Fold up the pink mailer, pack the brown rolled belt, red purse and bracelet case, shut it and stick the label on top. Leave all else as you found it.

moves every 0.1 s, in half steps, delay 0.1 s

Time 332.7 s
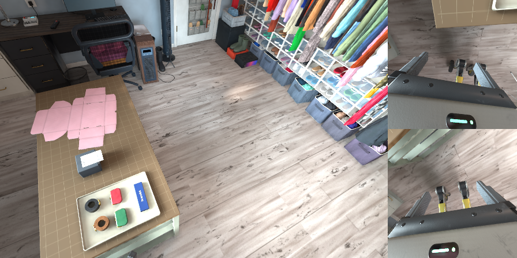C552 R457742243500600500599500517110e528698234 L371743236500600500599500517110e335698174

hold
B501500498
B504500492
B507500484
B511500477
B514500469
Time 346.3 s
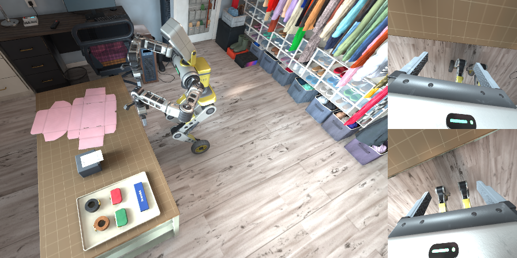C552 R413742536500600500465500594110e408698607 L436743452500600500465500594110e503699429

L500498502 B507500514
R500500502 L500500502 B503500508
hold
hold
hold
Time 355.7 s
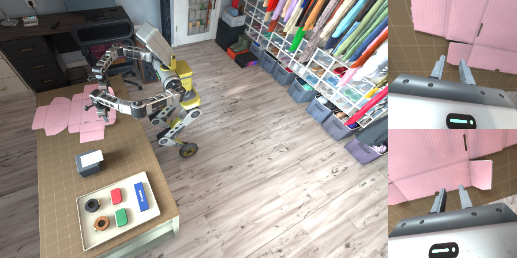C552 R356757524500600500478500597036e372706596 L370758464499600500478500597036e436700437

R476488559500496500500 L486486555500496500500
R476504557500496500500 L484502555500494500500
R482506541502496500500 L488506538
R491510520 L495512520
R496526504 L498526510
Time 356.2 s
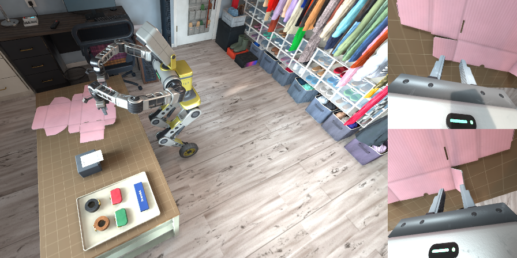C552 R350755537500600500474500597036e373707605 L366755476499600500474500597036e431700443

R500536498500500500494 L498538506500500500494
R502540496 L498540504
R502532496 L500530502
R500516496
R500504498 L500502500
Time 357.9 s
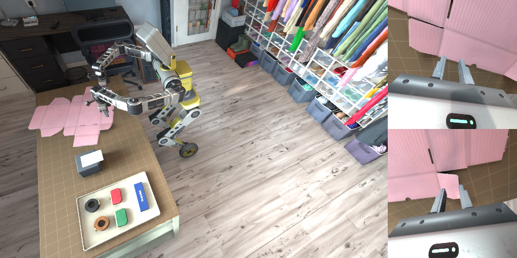C552 R350764537500600500474500597030e373711605 L366763477499600500474500597030e430704443

R498480500 L500478500e500482504
R500466498500502500506 L498462494500502500506
R502452492 L497452484500504500500
R505458478500506500500 L491462468500506500500
R510484460500512500500 L484486449500510500500
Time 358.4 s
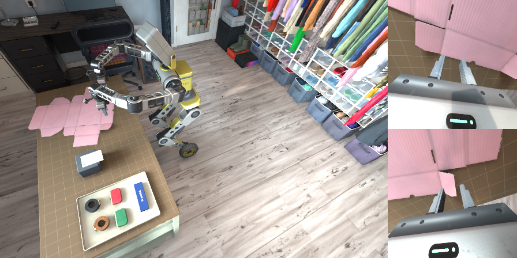C552 R350755535499600500476500597036e373707603 L365755475499600500476500597036e431700443

R508502458500512500500 L484504449500512498500
R505506470500508500500 L490506464500508498500
R503512484 L495512484500504500500
R500526492500502500500 L498526496
R500536494500502500494 L498536502500500500494
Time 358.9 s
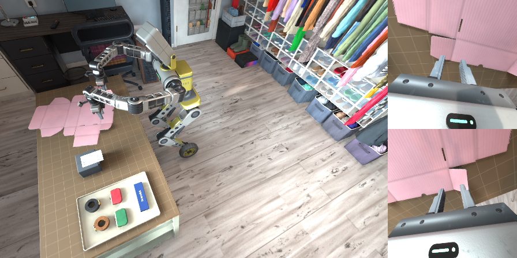C552 R352757527500600500483500599036e372708596 L363757465500600500483500599036e431703442

R500540496 L498540504
R500530498 L500530504
R500514500 L500514502
R502502500
hold
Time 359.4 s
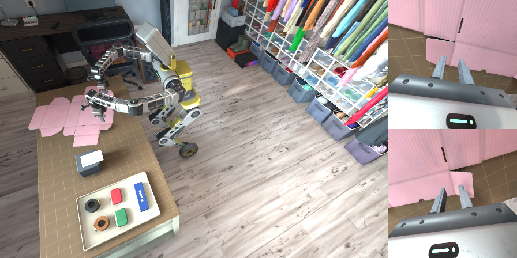C552 R352764527500600500484500599030e372711596 L362763466500600500483500599030e430706442

R500500500498500500470 L500500500500500500470
hold
hold
hold
hold
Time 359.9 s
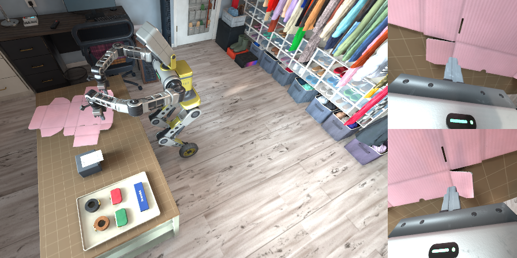C552 R352764527500600499484501599000e372711597 L362763466500600500483500599000e430706442

hold
R497482514 L505500476e512490489
R495464534 L508502448e521496477
R492466558 L513502424e525500469
R489482574 L514508412
R492504558 L511520428
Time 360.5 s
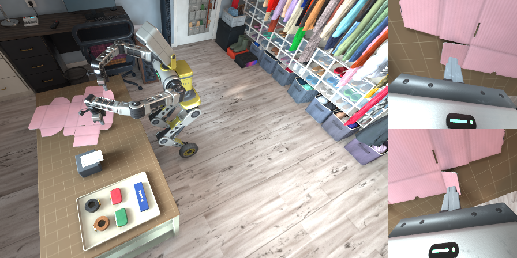C552 R350757540499600499484501599000e374709607 L365765449500600500483500599000e435705436

R495524528 L508538456
R498534506 L503542482
R500528494 L500534498
R503514484 L498512510
R503500478 L497494516
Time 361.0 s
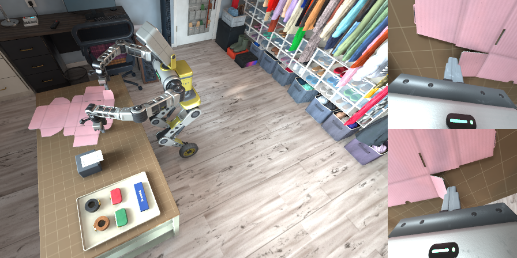C552 R350763539500600499484501599000e374711609 L366772446500600500483500599000e436710434

R505488470e493484470 L497478518
R508482464e493486468 L497474518
R508486456500500500500e492490458 L497480512
R508498452 L498488506
R508512450 L500494506
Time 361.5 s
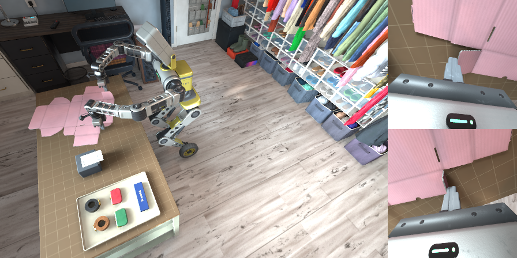C552 R352761530500600500484500599000e372709599 L365767449500600500483500599000e436708436

R508524452 L500492508
R506532458 L497482518
R505534468 L495474526
R505526482 L495474534
R502518490 L494478540
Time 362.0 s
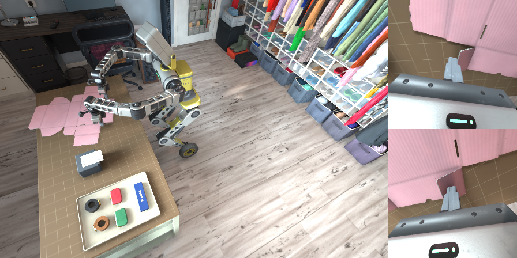C552 R354768520500600500484500599000e371712590 L364762455500600500483500599000e434705437

L492488546
L492500550e485492521
L492514554500502500500
R500500500 L490524554
R500504498 L492536546
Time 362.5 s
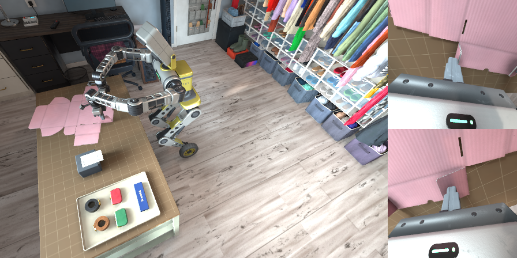C552 R354769519500600500484500599000e371713590 L362764470500600500484500599000e430705444

R500508496 L494544536
R500514496 L497542524
R500520496 L497536514
R500522496 L498528506
R500520496 L498522504
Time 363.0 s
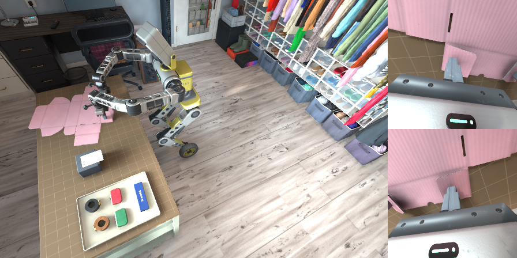C552 R354773518500600500484500599000e371715588 L361773475500600500484500599000e427710446

R500512498 L500512502
R500502500 L500500498
R498480510 L503478488
R495456524 L503452474
R494440536 L506438464e517466483
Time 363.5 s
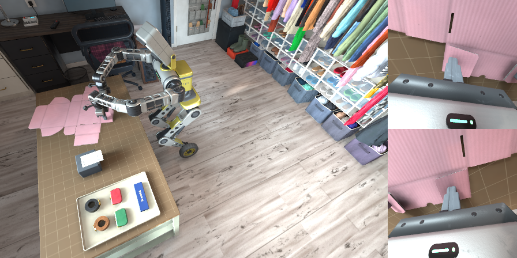C552 R353769520500600500484500599000e371713591 L361769472500600500484500599000e428708445

R494438540 L508438460e517466483
R495440534 L505442468e516466489
R497448522500500500536 L503450478500500500536e510474494
R500468510 L502468490
R500488502 L500486498
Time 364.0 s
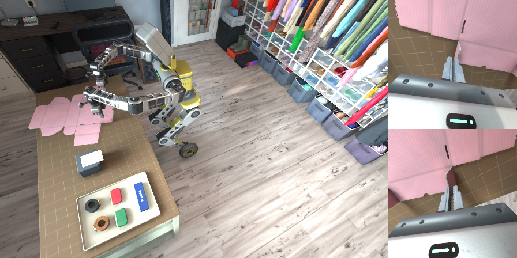C552 R352755528500600499484501599036e372707597 L363755465500600500484500599034e431701442

R498498498
hold
hold
hold
hold
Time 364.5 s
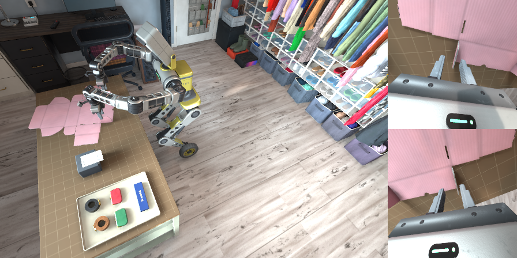C552 R352755528500600499484501599036e372706597 L363755465500600500484500599036e431701442

hold
R496504510 L500504510500498500500
R493510516500498500500 L497510518500496500500
R494518512 L497518516
R498526502502498500494 L500526508500500500494
R500534496 L500534504
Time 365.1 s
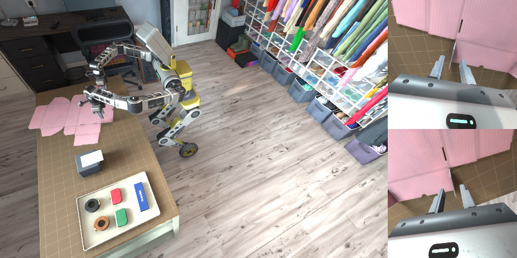C552 R351759530500600500482500598032e372708599 L362759468500600500483500598030e430703443

R502536496500500500500 L500536502
R500522498 L500522502
hold
hold
R500500500500500500470 L500500500500500500470
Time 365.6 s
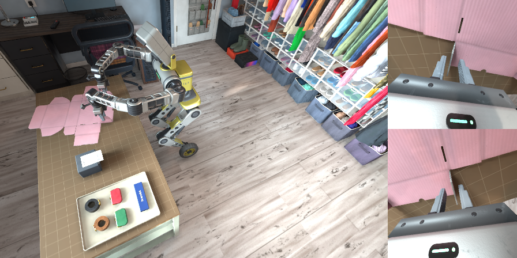C552 R351764529500600500482500598030e372710598 L362763468500600500483500598030e430705443

hold
hold
R500500500
hold
hold
R512500505500498500500 L518500507500498500500
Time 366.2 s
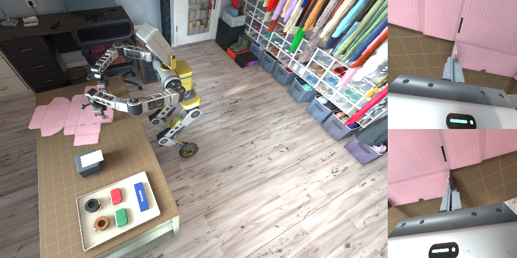C552 R352764529500600500482500598002e372710598 L362763469500600500482500598002e430705443

R524500511500496500500 L537500514500494500500
R539500518500492500500 L559500523500492500500
R549500522500490498500 L577500529500490500500e538482462
R559500526500488498500 L587500534500488500500e542480462
R567500529500488498500 L591500534500488500500e539484466
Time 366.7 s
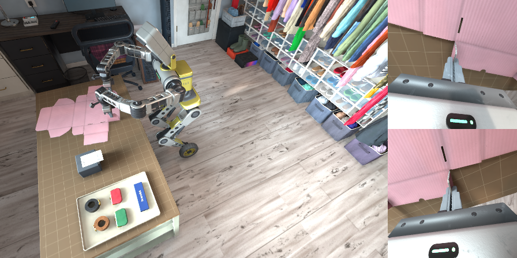C552 R364763535499600499472501596002e373711606 L382763476499600500472500596002e438702434

R569500529502486498500 L591500534500488500500e537488470
R567500529502486498500 L591500536500488500500e533488475
R559500526502486498500 L583500533500488498500
R549500520502488498500 L573500529500490498500
R533502513500492498500 L553500520500492500500
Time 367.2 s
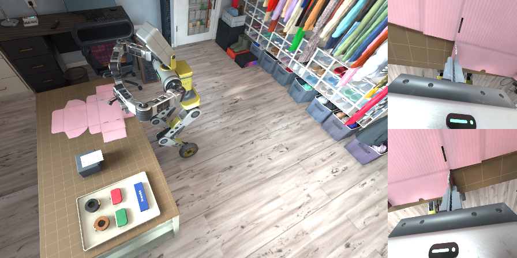C552 R379763541500600500462500592002e375711613 L402763484500600500462500592002e447699428

R522500509500496500522 L533500513500496500522
R510500506e502494502 L514500507
Re500494498 L504500502
hold
R494500498 L496502498
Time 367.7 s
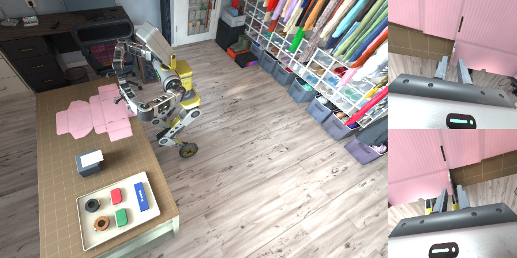C552 R382763542499600500460500592024e376710614 L407763486500600500460500592024e448698427

R474498489 L475498487
R449494478 L449492476
R427492471 L429490465
R413490472500498500492 L422492453500500500492
R406494490 L431496437
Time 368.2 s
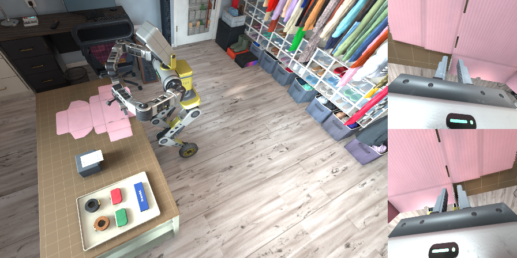C552 R367762537500600500460500592016e374710609 L393762478500600500460500592016e445700429

R403502510500500500493 L443502422500500500493
R403506522 L452504414
R403506524500500502493 L452508412498500502493e502508498
R403510520e497498482 L449510416e492506506
R403514514 L443512422e479514513
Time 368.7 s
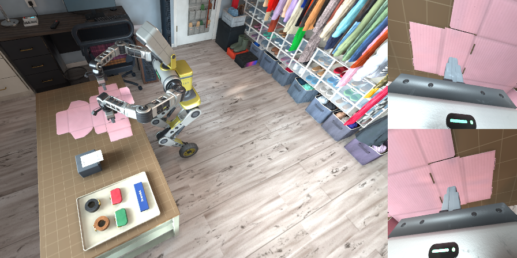C552 R340763541500600500460500592000e373711606 L378763455500600500460500592000e445703428

R408520498 L437522433500498500500e465520525
R416532488 L434532447
R441542485 L449540466
R466546491 L471546485
R486540493 L486540495
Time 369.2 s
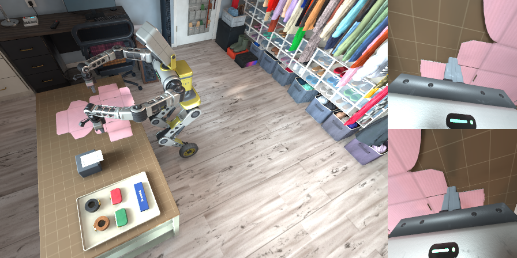C552 R322772540500600500460500591000e371715593 L364772443500600500459500591000e436710435

R496530496 L496530500
R500516498 L498516500
hold
R500500500
hold
L500500502
